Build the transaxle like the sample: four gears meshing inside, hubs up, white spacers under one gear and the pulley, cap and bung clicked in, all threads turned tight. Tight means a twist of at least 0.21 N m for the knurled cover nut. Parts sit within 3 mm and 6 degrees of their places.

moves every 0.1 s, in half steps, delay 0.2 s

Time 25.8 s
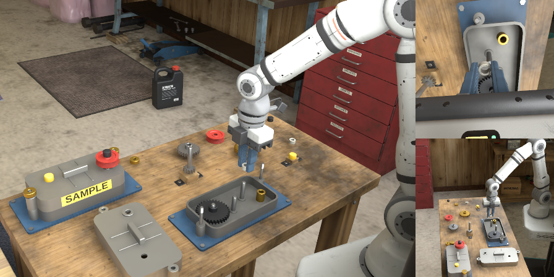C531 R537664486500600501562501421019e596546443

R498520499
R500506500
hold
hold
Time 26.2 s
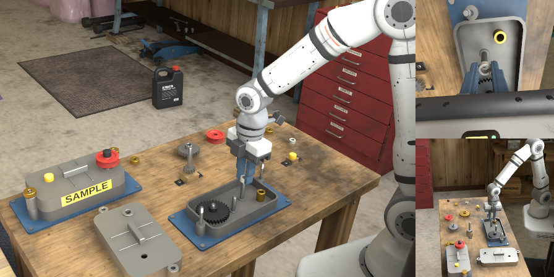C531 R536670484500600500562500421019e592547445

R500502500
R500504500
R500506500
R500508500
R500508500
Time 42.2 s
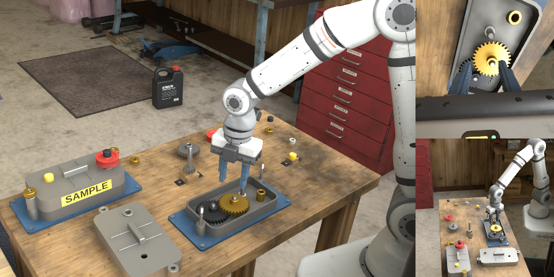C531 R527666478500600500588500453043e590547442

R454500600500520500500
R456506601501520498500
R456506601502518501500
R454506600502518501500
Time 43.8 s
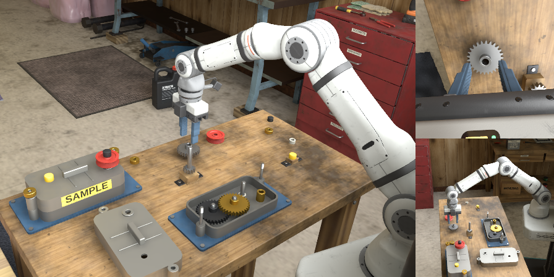C531 R500675539501600500562500421043e562579479

R500512500
R500526500
R501534498
R500530500
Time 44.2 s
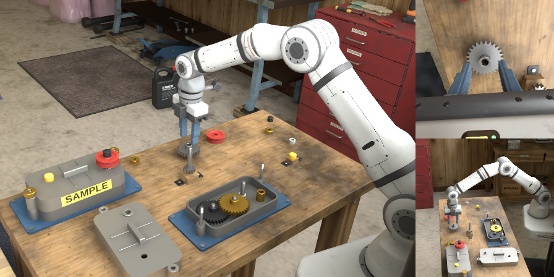C531 R500677538501600500562500422043e562579479

R501520498
R500510500
R500504500
hold
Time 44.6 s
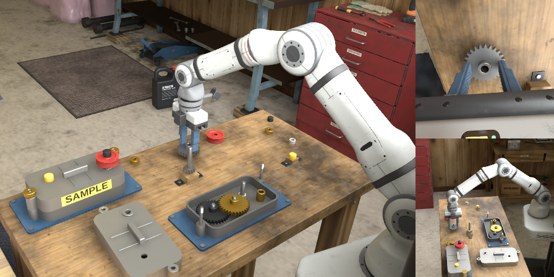C531 R500682538501600500562500422043e561581481

hold
hold
R500498500500502500460
R500498500500502500460
R500500500500500500460
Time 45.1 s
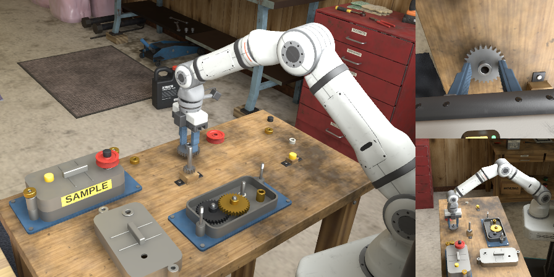C531 R500682538501600500562500422043e560581481

hold
hold
hold
R503490497
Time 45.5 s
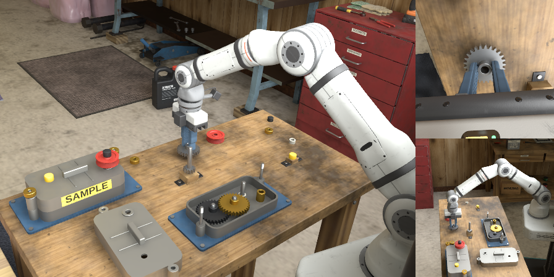C531 R500682538501600500562500421021e560581481

R505474493
R514454478
R530442454
R544436431
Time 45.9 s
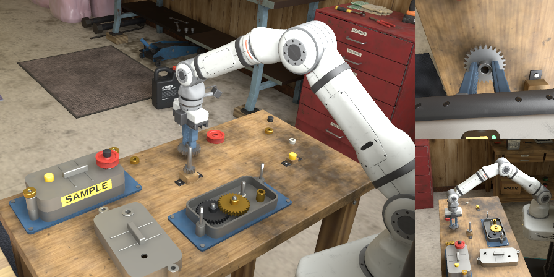C531 R501679538501600500562500421021e561580480

R553440418
R558448412
R562454409
R563458407
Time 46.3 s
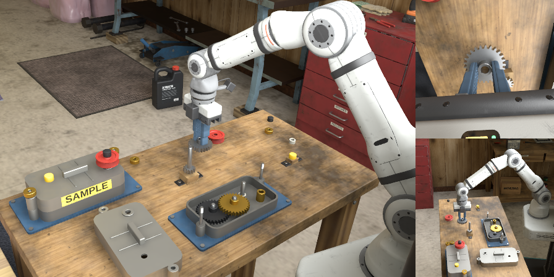C531 R510668524500600501562500421021e570566470

R561460406
R561466406
R563470405
R562482409
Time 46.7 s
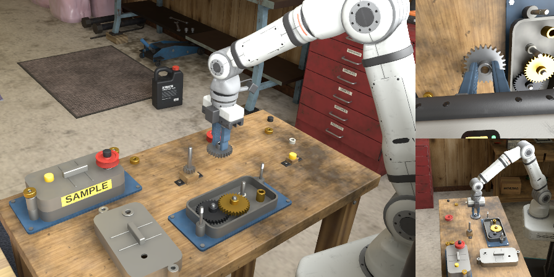C531 R522660505500600501562500421021e583553456

R556498417
R541518439
R521536465
R508540486
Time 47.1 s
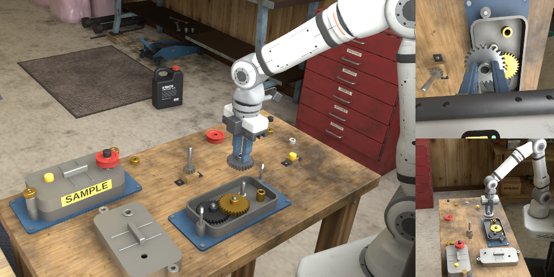C531 R534658487500600501562500421021e596546443

R502528496
R500510500
hold
R500498500
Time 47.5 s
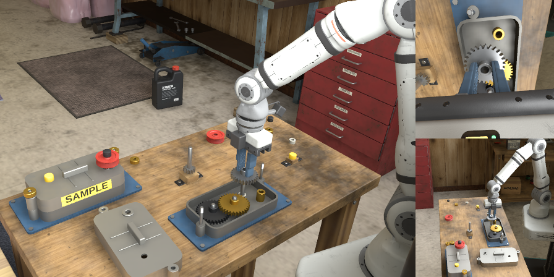C531 R536664484501600500562500421021e595546442

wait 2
R502500501
R502502501
R500504500
R500504500
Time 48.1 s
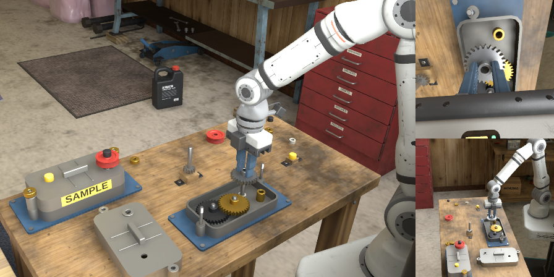C531 R536665484501600500562500421021e595546443

R500506500
R500506500
R500506500
R500508500
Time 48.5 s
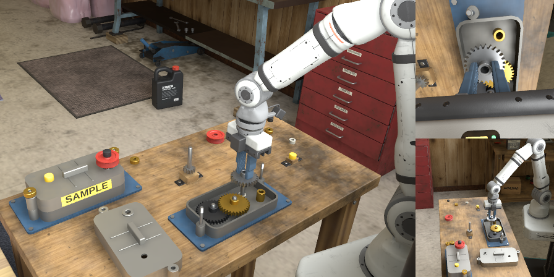C531 R536666484501600500562500421021e594547443

R500508500
R500510500
R500508500
R500510500
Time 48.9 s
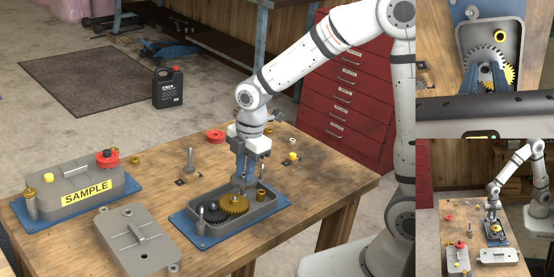C531 R536669484501600500562500421021e593547444

R500510500
R500510500
R500508500500504500500
R500506500500508500500
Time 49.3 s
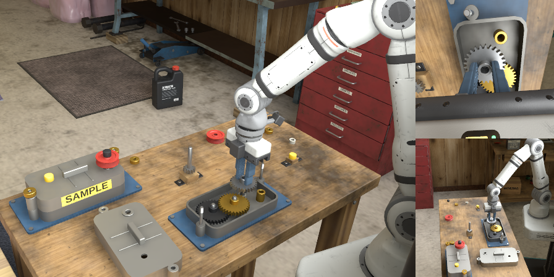C531 R536671484501600500562500421021e592548445

R500504500502516501500
R500502500502526501500
R500500500500532500500
R500500500500534500500
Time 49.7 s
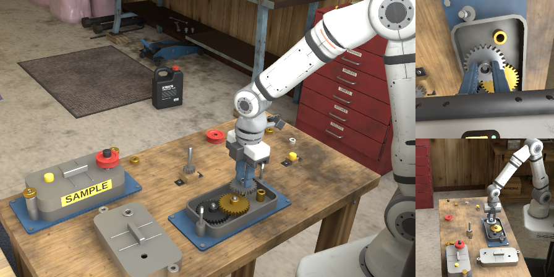C531 R536673484500600501555500417021e591548446

R500500500500534500500
R500500500500534500500
R500502500500532500500
R500502500500526500500
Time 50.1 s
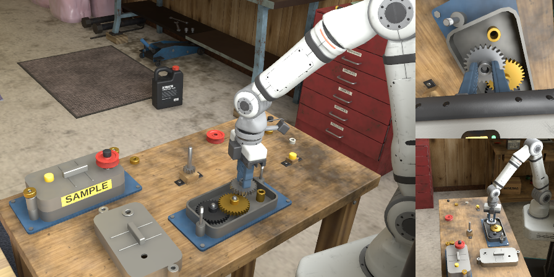C531 R536673484501600500533500406021e590548446

R500502500500518500500
R500504500
R500508500
R500508500
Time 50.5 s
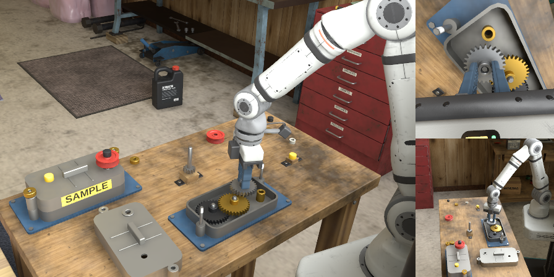C531 R536674484501600500517500402021e590548446

R500506500
hold
hold
R500498500
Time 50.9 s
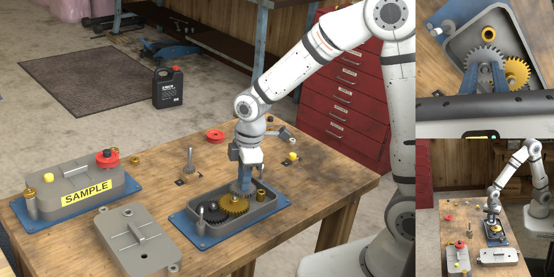C531 R536675484501600500517500402021e589549447

hold
hold
hold
R500500500500500500512
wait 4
